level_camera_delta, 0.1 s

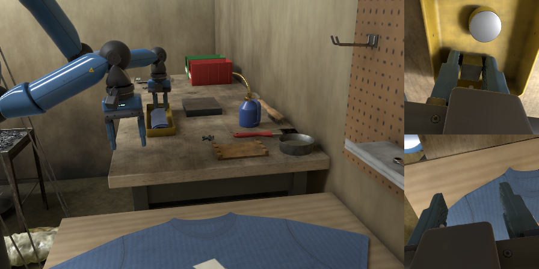R -202 342 922, 5 100 1, 99 -5 14, 66. L -191 431 1584, 0 100 0, -100 0 1, 31. Base. Camera 450, -1 33 94, 100 3 0

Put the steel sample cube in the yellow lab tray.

R500500500 L499491501 B500500500
